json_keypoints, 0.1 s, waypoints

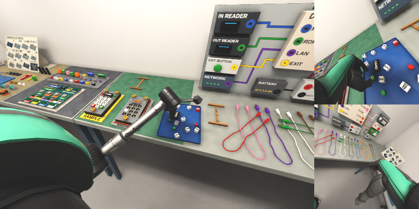R 289 -398 362, -1 1 -100, 94 -34 -1, 96, tips 15 -12 123, 21 106 124, 4 106 125, -13 107 122, -28 104 102. L 517 250 53, 6 2 -100, -85 -52 -6, 15, tips 15 -26 124, 15 -68 125, 7 -44 74, -10 -40 66, -21 -39 60. Base. Camera 97 46 506, 64 43 -64, 54 -84 -3
{"right": {"points": [290.0, -399.1, 482.3, 234.2, -378.8, 363.0, 343.5, -417.8, 361.7], "thumb": [15.0, -12.0, 123.1], "index": [21.1, 105.7, 124.2], "middle": [4.0, 106.3, 125.3], "ring": [-12.5, 106.7, 121.6], "little": [-28.1, 104.4, 102.2]}, "left": {"points": [510.5, 248.0, 172.8, 502.4, 241.1, 52.0, 532.3, 259.2, 54.0], "thumb": [15.0, -25.9, 124.2], "index": [15.4, -68.0, 125.0], "middle": [6.7, -43.8, 74.4], "ring": [-9.6, -40.4, 65.7], "little": [-21.2, -39.2, 59.9]}, "base": [0.0, 0.0, 0.000]}

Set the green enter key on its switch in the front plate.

{"right": {"points": [290.7, -398.3, 482.5, 234.3, -378.8, 363.4, 343.6, -417.3, 361.7]}, "left": {"points": [510.5, 248.2, 168.5, 502.0, 240.8, 47.7, 532.9, 259.4, 49.7], "thumb": [14.9, -25.3, 124.4], "index": [15.3, -68.0, 125.0], "middle": [6.6, -43.9, 73.7], "ring": [-9.7, -41.2, 64.9], "little": [-21.0, -39.2, 60.0]}, "base": [0.1, 0.5, 0.000]}
